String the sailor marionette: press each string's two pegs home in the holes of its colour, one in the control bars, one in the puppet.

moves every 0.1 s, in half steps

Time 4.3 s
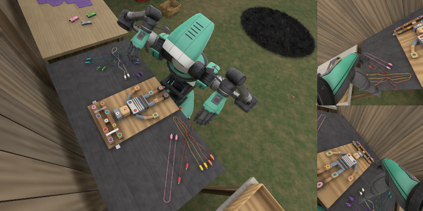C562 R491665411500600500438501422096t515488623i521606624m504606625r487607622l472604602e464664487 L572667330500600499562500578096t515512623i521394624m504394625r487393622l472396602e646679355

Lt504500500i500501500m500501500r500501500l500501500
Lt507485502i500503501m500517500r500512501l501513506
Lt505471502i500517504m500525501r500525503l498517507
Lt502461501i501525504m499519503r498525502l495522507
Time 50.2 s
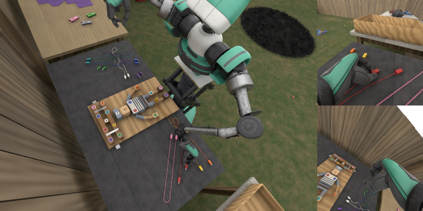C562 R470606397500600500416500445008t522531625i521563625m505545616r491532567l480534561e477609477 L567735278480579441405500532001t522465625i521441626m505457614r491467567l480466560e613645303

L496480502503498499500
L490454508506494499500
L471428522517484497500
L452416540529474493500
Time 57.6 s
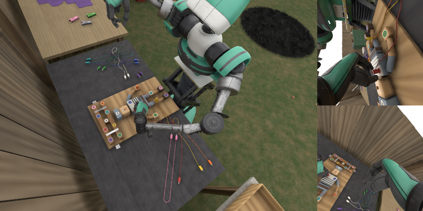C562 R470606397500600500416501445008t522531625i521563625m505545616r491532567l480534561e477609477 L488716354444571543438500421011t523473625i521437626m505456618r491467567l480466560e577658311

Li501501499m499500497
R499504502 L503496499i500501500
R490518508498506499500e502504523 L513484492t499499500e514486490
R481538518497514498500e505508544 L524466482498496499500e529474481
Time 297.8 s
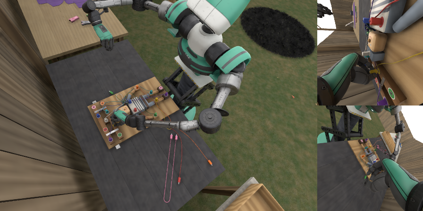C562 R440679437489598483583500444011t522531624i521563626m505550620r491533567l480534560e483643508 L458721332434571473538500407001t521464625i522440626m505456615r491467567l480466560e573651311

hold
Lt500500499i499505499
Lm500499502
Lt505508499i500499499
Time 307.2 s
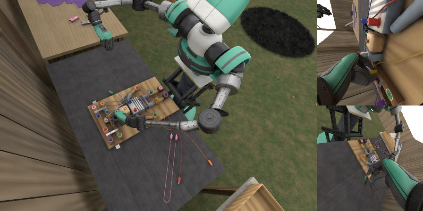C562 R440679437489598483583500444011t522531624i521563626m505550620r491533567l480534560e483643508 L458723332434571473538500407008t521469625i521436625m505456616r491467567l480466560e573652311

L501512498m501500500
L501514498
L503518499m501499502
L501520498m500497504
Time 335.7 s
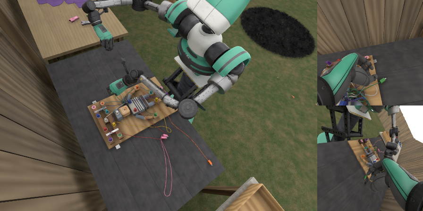C562 R439679436489598484583500444011t522531624i521563626m505550620r491533567l480534560e483643508 L450708384464587533574505567008t522470625i521437626m505455616r491467567l480466560e554666332

L496494514518476509500e491492506
L498496511515480510500e492494504
L497496508513484509500e493496503
L498496506510488507500e495496504
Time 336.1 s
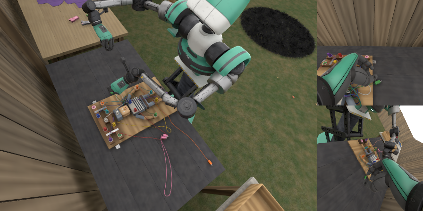C562 R439679437489598484583500444011t522531624i521563626m505550620r491533567l480534560e483643508 L449707387453580537562501578008t522470625i521437626m505455616r491467567l480466560e552665333

L498496506507492504500
L499496504503494502500
hold
hold
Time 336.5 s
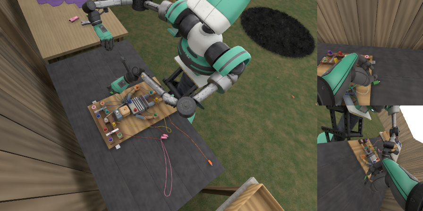C562 R439679437489598484583500444011t522531624i521563626m505550620r491533567l480534560e483643508 L449706388450579537559500580008t522470625i521437626m505455616r491467567l480466560e552665333

L499504497
L499516497
L501532498e502508504
L502552501e503516507
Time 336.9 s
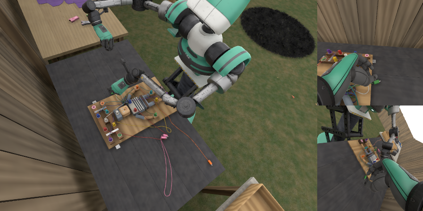C562 R439679437489598484583500444011t522531624i521563626m505550620r491533567l480534560e483643508 L449709387451579537559500580008t522470625i521437626m505455616r491467567l480466560e552666334

L502566501e505524511
L502570501e506528513
L501558498
L500544500
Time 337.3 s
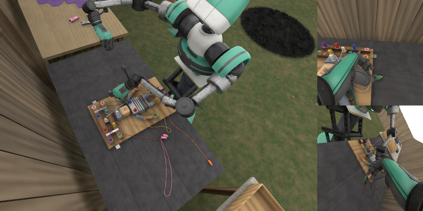C562 R439679437489598484583500444011t522531624i521563626m505550620r491533567l480534560e483643508 L449723387451579537559500580008t522470625i521437626m505455616r491467567l480466560e553671336

L501532498
L502518501
hold
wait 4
L500496500
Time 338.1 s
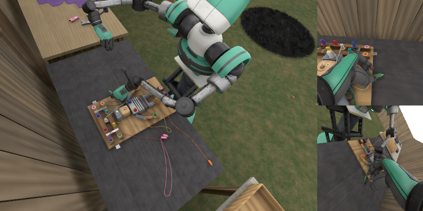C562 R439679437489598484583500444011t522531624i521563626m505550620r491533567l480534560e483643508 L449727388451579537559500580008t522470625i521437626m505455616r491467567l480466560e553673338

hold
hold
hold
Lm500505496
Lm500507495
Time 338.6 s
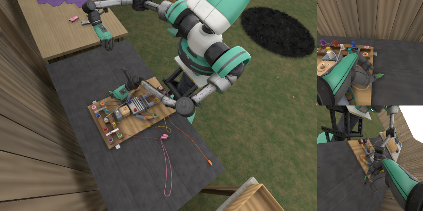C562 R439679437489598484583500444011t522531624i521563626m505550620r491533567l480534560e483643508 L449726388450579537559500580008t522470625i521437626m505456615r491467567l480466560e553673338

Lm500506495
Lm500506494
Lm500506494
Lm500506494
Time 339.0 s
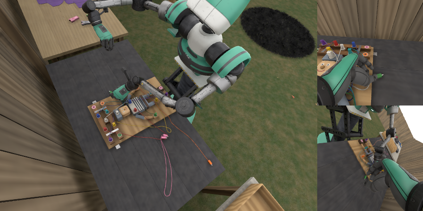C562 R439679437489598484583500444011t522531624i521563626m505550620r491533567l480534560e483643508 L449726388450579537559500580003t522470625i521437626m505465607r491467567l480466560e553673338

Lm500505494
Lm500504495
Lm500502496
Lm500501497
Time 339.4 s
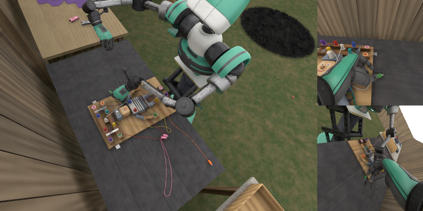C562 R439679437489598484583500444011t522531624i521563626m505550620r491533567l480534560e483643508 L449726388451579537559500580001t522470625i521437626m505471601r491467567l480466560e553673338

Lm500500497
hold
Lm500500497
L501502503496502495500m500500497
L501506513490502486500
L498512518488504482500m500500497
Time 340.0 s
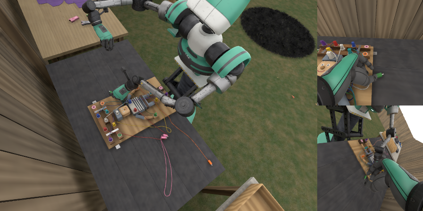C562 R440679436489598484583500444011t522531624i521563626m505550620r491533567l480534560e483643508 L449727388454582535560500580000t522470625i521437626m505471595r491467567l480466560e552672339

L492520519488502485500
L488526514491502489500m500500497
L488526511m500500497
L491522506e490500519
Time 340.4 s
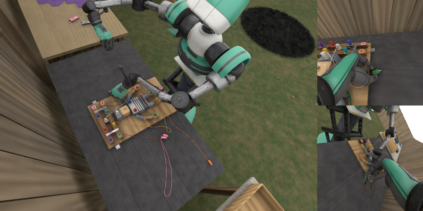C562 R439679437489598484583500444011t522531624i521563626m505550620r491533567l480534560e483643508 L447732391461587530561500579001t522470625i521437626m505471591r491467567l480466560e548672345

L495516504m500500497
L496508502
Lm500500498
Lt500500499m501499497
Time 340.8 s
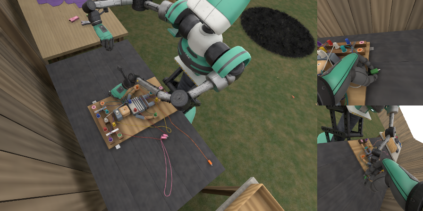C562 R440679437489598484583500444011t522531624i521563626m505550620r491533567l480534560e483643508 L446734392461587530561500579000t522469625i521437626m505471588r491467567l480466560e547672347

Lt499501499
L500502500i500499499
Lt499496500m500499497
Lt499495501i500504500
Lt500497501m500499497
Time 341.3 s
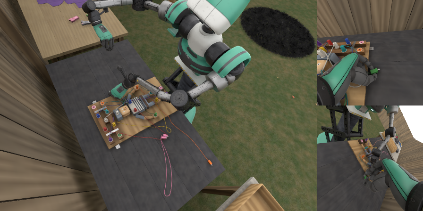C562 R440679437489598484583500444011t522531624i521563626m505550620r491533567l480534560e483643508 L447734392461587530561500579000t522467625i521439625m506469583r491467567l480466560e547672347

Lt501499501m500499497
hold
Li500502500m500499498
Lm500499498
Lt500499500i500502500m500499498
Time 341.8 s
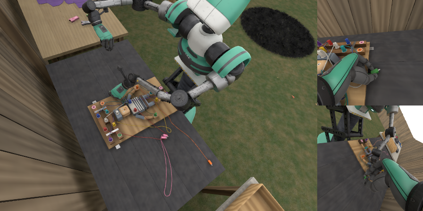C562 R440679437489598484583500444011t522531624i521563626m505550620r491533567l480534560e483643508 L447734392461587530561500579000t523467626i521441626m506467579r491467567l480466560e547672347

Lm500499498
Lm500499498
Lm500499498
Lm500499498
Lm500499498
Lm500499498
L499498502t499500500
L497488505500502500500
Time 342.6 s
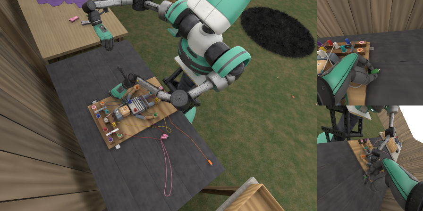C562 R440679437489598484583500444011t522531624i521563626m505550620r491533567l480534560e483643508 L446733392461587530561500579000t523467626i521441626m506465574r491467567l480466560e547672347

L492476516500506500500
L487466530500514500500t500499500
L481462550501524498500i500502500e491496518
L477462571501532498500
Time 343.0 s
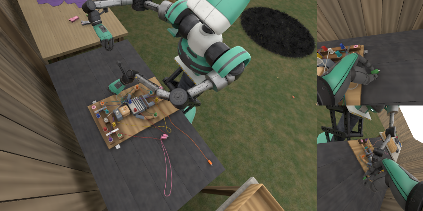C562 R439679437489598484583500444011t522531624i521563626m505550620r491533567l480534560e483643508 L444727399465587535570500571000t522468626i521442626m506465574r491467567l480466560e546670348

L479466587502536501500
L484470593502538501500
L490476587500536500500
L497484577500530500500
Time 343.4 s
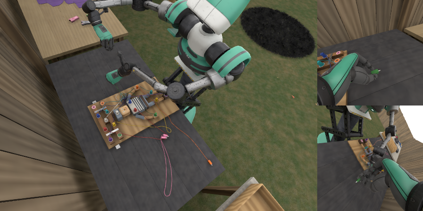C562 R439679437489598484583500444011t522531624i521563626m505550620r491533567l480534560e483643508 L441722417475587542586500552000t522468626i521442627m506465574r491467567l480466560e542668356

L503490554500522500500e490490519
L504496527e494492506
hold
L500500500
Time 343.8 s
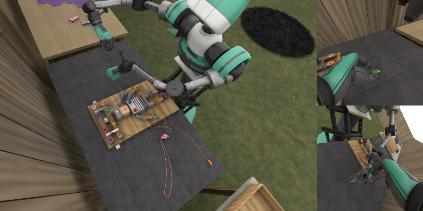C562 R439679437489598484583500444011t522531624i521563626m505550620r491533567l480534560e483643508 L442721423478587544589500545000t522468626i521442627m506465574r491467567l480466560e540667358

hold
hold
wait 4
L511496519500508500500
L523494541500518500500
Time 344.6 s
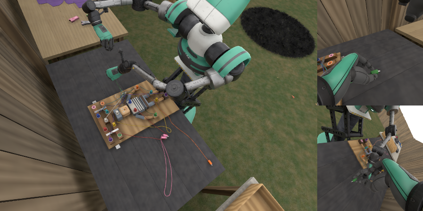C562 R439679437489598484583500444011t522531624i521563626m505550620r491533567l480534560e483643508 L442721423479587544590500544000t522468626i521442627m506465574r491467567l480466560e540667358

L531490559500524500500
L531490561500526500500
L533490563502526501500t501499500e497494505
L534492558502526501500e500502507
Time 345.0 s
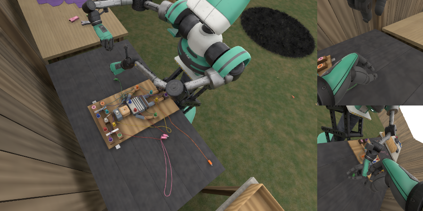C562 R439679437489598484583500444011t522531624i521563626m505550620r491533567l480534560e483643508 L449719435486587547596500528000t522467626i521443626m506465574r491467567l480466560e540667359

L527492549500522500500e505514511
L522494539500518500500
L514494512
L507490486500504500500
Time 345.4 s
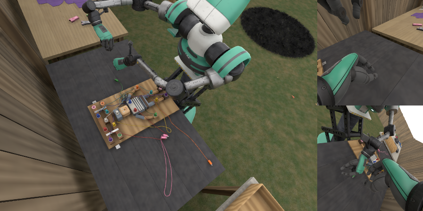C562 R439679437489598483583500444011t522531624i521563626m505550620r491533567l480534560e483643508 L454718443492587549599500516000t523466626i521443626m506465574r491467567l480466560e541669360

L503490463
L503488459
L503492471
hold
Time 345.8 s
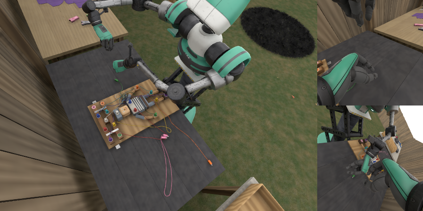C562 R439679436489598483583500444011t522531624i521563626m505550620r491533567l480534560e483643508 L455716436492587548599500516000t523466626i521443626m506465574r491467567l480466560e542668354

hold
hold
hold
Lt498503499i500496500m500499505
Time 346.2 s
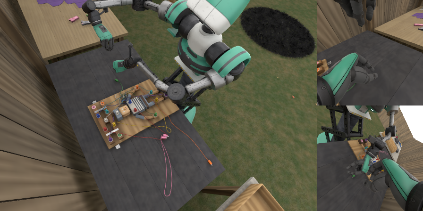C562 R439679437489598483583500444011t522531624i521563626m505550620r491533567l480534560e483643508 L455716436492587548599500516000t523466626i521443626m506465574r491467567l480466560e542668354

hold
Li500496500m500498505
Li500496500m500498506
Li500496500m500498506
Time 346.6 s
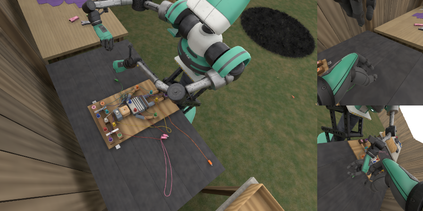C562 R439679437489598484583500444011t522531624i521563626m505550620r491533567l480534560e483643508 L455716436492587548599500516004t521469625i521438626m506463582r491467567l480466560e542668354

Lm500498506
Li500500499m500497505
Lm500498505
hold
Lm500500503
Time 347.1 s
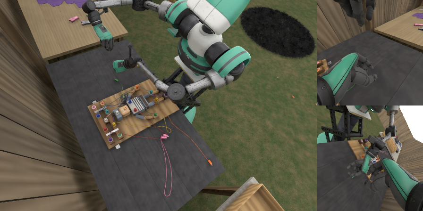C562 R439679437489598484583500444011t522531624i521563626m505550620r491533567l480534560e483643508 L455716436492587548599500516006t521469625i521437625m506460591r491467567l480466560e542668354

Lm500500502
Lm500500502
Lm500500502
L502498494502494501500m500500502
L503494485503484499500m500500502
L506496473504470501500m500500502
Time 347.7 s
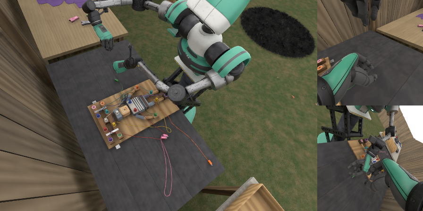C562 R439679437489598483583500444011t522531624i521563626m505550620r491533567l480534560e483643508 L455715434489586549597500523005t521469625i521437625m506460594r491467567l480466560e543669353

L508496462506458502500m500500502
L511506454507446504500m500500502
L509514453508440506500m500500502e522534500
L510526456507438507500m500500502e518536512
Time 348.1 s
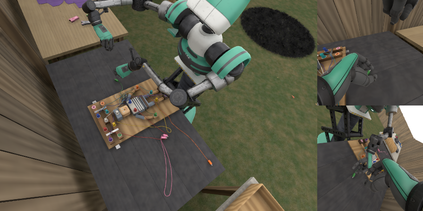C562 R439679436489598484583500444011t522531624i521563626m505550620r491533567l480534560e483643508 L456716427472584547586500552005t521469625i521437625m506460596r491467567l480466560e547675352

L510534459507436507500m500500502e516536523
L510538466506440506500m500500502
L508534474504448505500m499500502
L508530481501462506500m499500502
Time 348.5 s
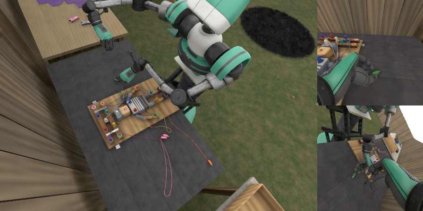C562 R439679437489598484583500444011t522531624i521563626m505550620r491533567l480534560e483643508 L456723418450579534556500583005t521469625i521437625m505460599r491467567l480466560e550682357

L505526482502476504500m500500502
L503518485501488503500m500500502
L501510491m500500502
Lm500500503
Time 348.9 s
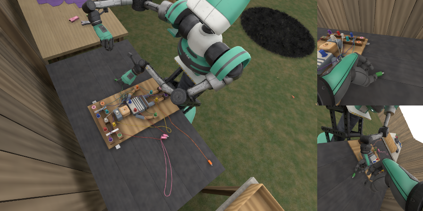C562 R439679436489598484583500444011t522531624i521563626m505550620r491533567l480534560e483643508 L456726416446578530549500587006t521469625i521437625m505460602r491467567l480466560e551684359

hold
Lm500499503
Lm500499503
hold
Lm500499503
hold
Lm500499503
hold
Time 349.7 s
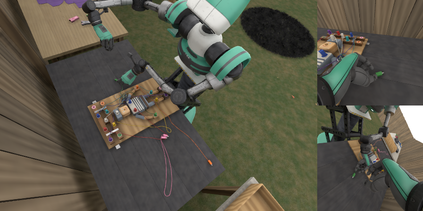C562 R439679437489598484583500444011t522531624i521563626m505550620r491533567l480534560e483643508 L456726416446578530549500587006t521469625i521437625m505458609r491467567l480466560e551684359

Lm500499503
hold
Lm500499502
Lm500499502
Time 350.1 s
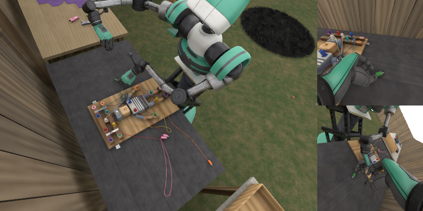C562 R439679437489598484583500444011t522531624i521563626m505550620r491533567l480534560e483643508 L456726416446578530549500587007t521469625i521437625m505457612r491467567l480466560e551684359

Lm500499502
Lm500499502
Lm500499502
hold
L495506504
L486522510500502500500
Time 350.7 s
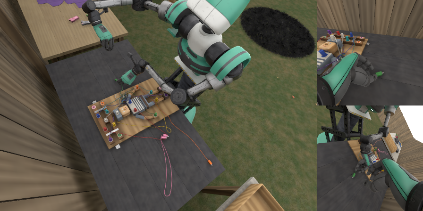C562 R439679437489598484583500444011t522531624i521563626m505550620r491533567l480534560e483643508 L456726416446578530549500587008t521469625i521437625m505456616r491467567l480466560e551684360

L481532514
L482532512
L486522510
L491516506
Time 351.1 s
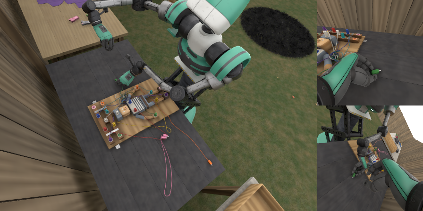C562 R439679437489598484583500444011t522531624i521563626m505550620r491533567l480534560e483643508 L453733419446579531550500587008t521469625i521437625m505456616r491467567l480466560e550685365

L494508501
hold
Lt500501500m500499502
Lm500498502
Lt500503500m500497503
Lt500495500i500504500
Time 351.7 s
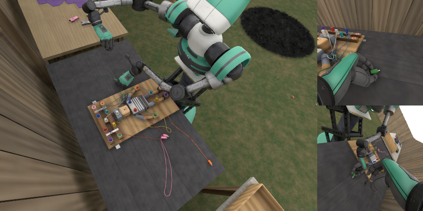C562 R440679437489598484583500444011t522531624i521563626m505550620r491533567l480534560e483643508 L452733419446578531550500587008t522470625i521437625m505457615r491467567l480466560e550685366

Lt500493500m499496504
Li500504500m499495504
Lt500497500i500504500m499494504
L500504500t499497500
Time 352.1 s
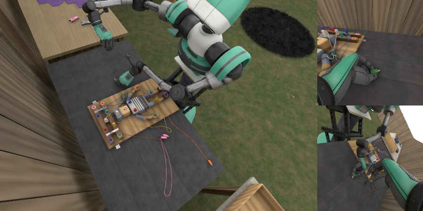C562 R440679437489598484583500444011t522531624i521563626m505550620r491533567l480534560e483643508 L452733419446578531550500587002t521465625i521440626m505456616r491467567l480466560e550684366

Lt499496499
Lt501496498i499504500m500494503
Lt502495497i499505499m500495503
Li499507498
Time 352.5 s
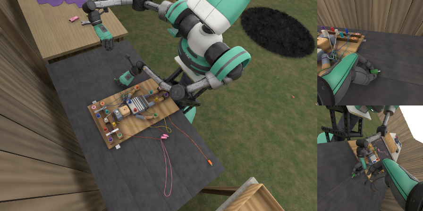C562 R440679437489598484583500444011t522531624i521563626m505550620r491533567l480534560e483643508 L452733419446578531550500587002t521464624i521440627m505455616r491467567l480466560e550685366

Li499508498m500496503
hold
hold
L499484497e494490491
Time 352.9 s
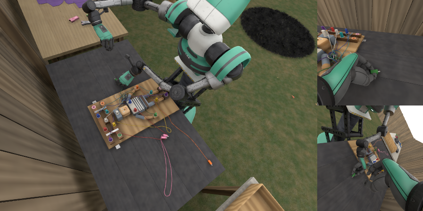C562 R440679437489598484583500444011t522531624i521563626m505550620r491533567l480534560e483643508 L452733419446578531550500587002t522465624i520441627m505455616r491467567l480466560e550685366

L498462492499502497500t499499501m500501500e490482479
L498434482493514486500t499497501
L500418467483530472500t499495500e477450444
L505400453469548460500t501493499e464412428
